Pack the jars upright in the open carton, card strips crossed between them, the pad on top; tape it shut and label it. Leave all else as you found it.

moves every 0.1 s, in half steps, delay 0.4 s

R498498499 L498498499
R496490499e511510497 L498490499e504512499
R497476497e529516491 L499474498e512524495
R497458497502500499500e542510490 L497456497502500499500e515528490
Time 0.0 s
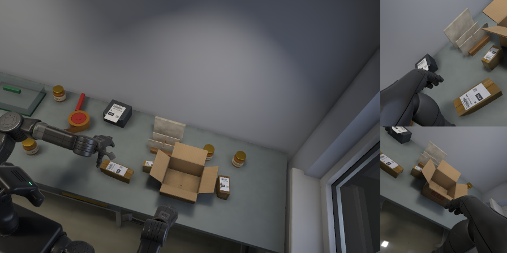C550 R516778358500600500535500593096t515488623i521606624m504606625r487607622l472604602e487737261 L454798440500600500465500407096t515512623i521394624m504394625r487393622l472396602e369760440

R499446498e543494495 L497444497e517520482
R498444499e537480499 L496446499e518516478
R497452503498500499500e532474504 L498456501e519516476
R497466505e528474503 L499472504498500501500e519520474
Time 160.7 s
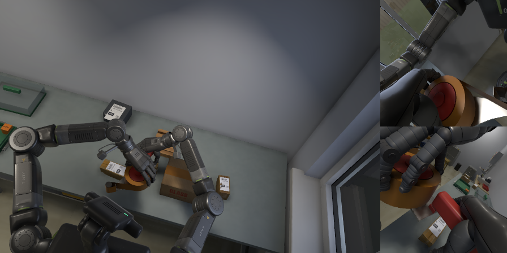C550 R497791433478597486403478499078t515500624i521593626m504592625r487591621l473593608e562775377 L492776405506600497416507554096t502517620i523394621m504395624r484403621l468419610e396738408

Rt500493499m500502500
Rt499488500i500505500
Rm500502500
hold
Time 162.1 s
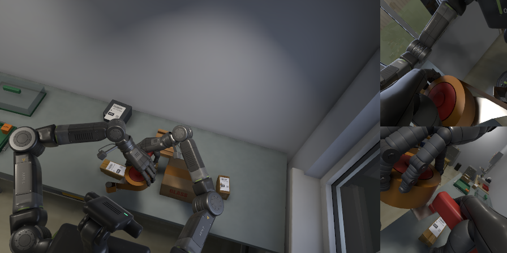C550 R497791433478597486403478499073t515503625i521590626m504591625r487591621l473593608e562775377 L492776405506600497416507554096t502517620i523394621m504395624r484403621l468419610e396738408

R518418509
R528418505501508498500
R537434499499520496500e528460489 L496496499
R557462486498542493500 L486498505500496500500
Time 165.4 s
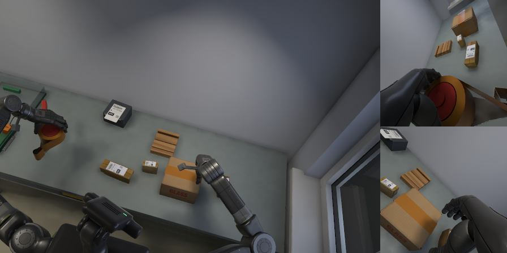C550 R554779416501600500506500600073t515503625i521591626m504591625r487591621l473593608e601760336 L393792460509600502404509473096t502516620i523394622m504395624r484403621l468419610e351754381

L503492497
hold
hold
hold
B500502498
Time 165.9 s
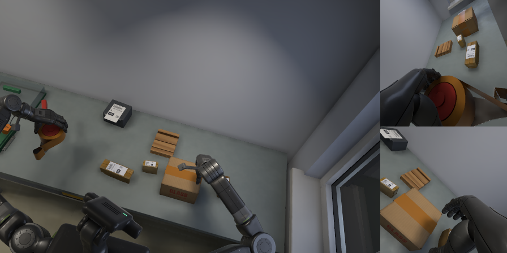C550 R554779416501600500506500600073t515503625i521591626m504591625r487591621l473593608e601760336 L393792461509600502404509473096t502516620i523394622m504395624r484403621l468419610e352753381

B502509491
B505522479
B509535467
B512546457
B514553449
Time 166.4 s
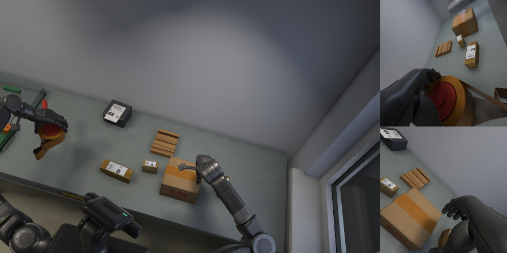C550 R554779416500600500506500600073t515503625i521591626m504591625r487591621l473593608e601760336 L393792461509600502404509473096t502516620i523394622m504395624r484403621l468419610e351753381

B516558444
L502494499500500500500 B516559442
B516557445
B514552449
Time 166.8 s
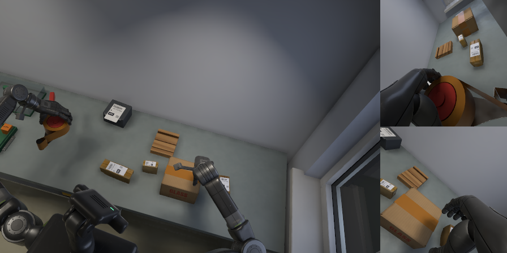C550 R551779414500600500516500599073t515503625i521591626m504591625r487591621l473593608e591760332 L395791475509600501402509483096t502516620i523394622m504395624r484403621l468419610e347753397

B512545456
B509535466
B506523478
hold
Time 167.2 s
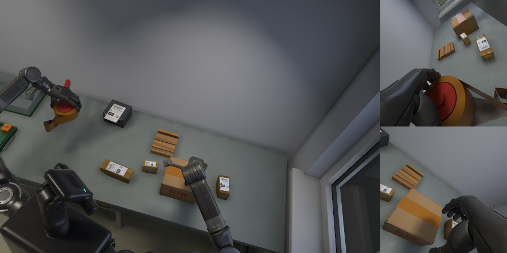C550 R544779413501600500532500595073t515503625i521591626m504591625r487591621l473593608e572760324 L401792498509600499400509499096t502516620i523394622m504395624r484403621l468419610e341753428

hold
hold
hold
hold
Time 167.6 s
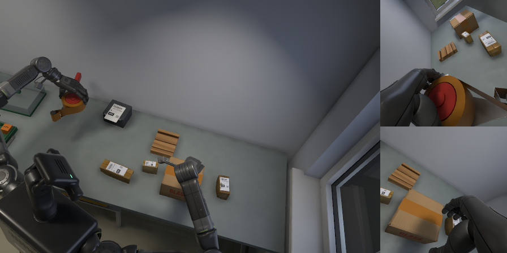C550 R541779412501600500540500591073t515503625i521591626m504591625r487591621l473593608e559760320 L406792510509600498401509508096t502516620i523394622m504395624r484403621l468419610e340753449

hold
hold
hold
hold
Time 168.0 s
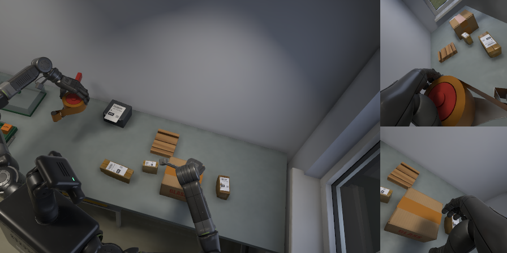C550 R542779411500600500540500591073t515503625i521591626m504591625r487591621l473593608e559760320 L407791508509600499401509507096t502516620i523394622m504395624r484403621l468419610e340753449

L501510496
L500528500500500500500
L499552502
L501562504500498500500
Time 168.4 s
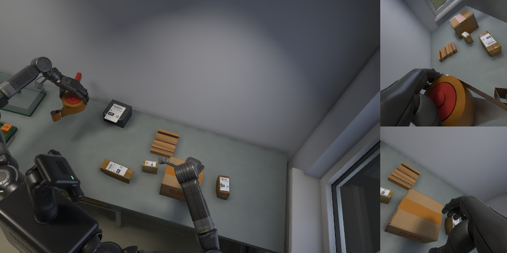C550 R542779412501600500540500592073t515503625i521591626m504591625r487591621l473593608e558760321 L406792509509600499401509507096t502516620i523394622m504395624r484403621l468419610e340753449

L499572504
L499572504500498500500
L499570504
L501570502e511520507
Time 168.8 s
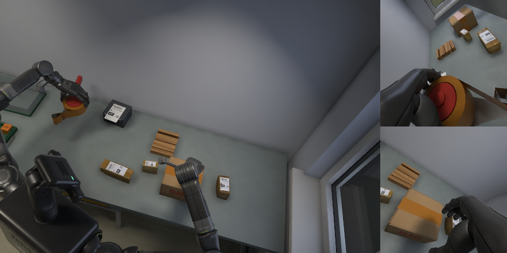C550 R542779412501600500540500592073t515503625i521591626m504591625r487591621l473593608e558760321 L406799510509600498401509507096t502516620i523394622m504395624r484403621l468419610e340755449

L501570502e513518507
L501570502500500500500e516520508
L499562504
L499554502500498500500
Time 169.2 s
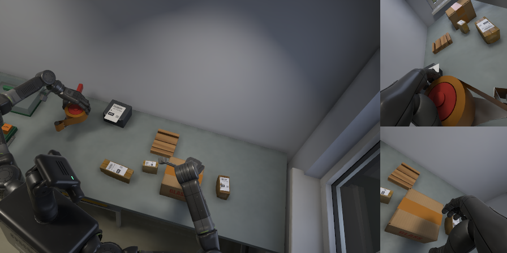C550 R542779412501600500540500592073t515503625i521591626m504591625r487591621l473593608e558760321 L406815511509600498401509506096t502516620i523394622m504395624r484403621l468419610e341760450

L500536500
L501522498
L501512498
L501510496
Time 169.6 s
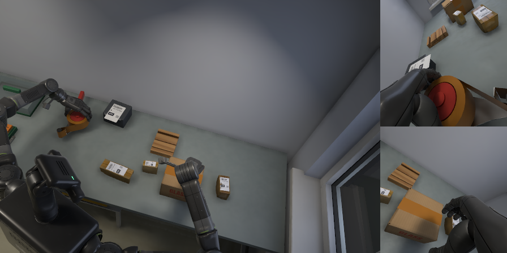C550 R542779412501600500540500592073t515503625i521591626m504591625r487591621l473593608e558760321 L406829512509600497401510506096t502516620i523394622m504395624r484403621l468419610e344764451

hold
hold
L499500498
hold
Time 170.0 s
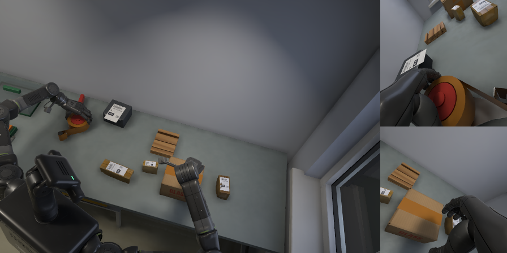C550 R542779412501600500540500592073t515503625i521591626m504591625r487591621l473593608e558761321 L406835512509600497401510505096t502516620i523394622m504395624r484403621l468419610e345767452

hold
Lt497482504i500506502m500505501r501507501l503505500
Lt501500500i500500501m500501500r500500501l501500500
Lt500501499i500499499m500499500r500499500l500499500
Lt500501499i500499499m500498500r500498500l501500500
Lt500501499i500499498m500498500r500498500
Lt500502499i500497498m500497500r500497500l500500501
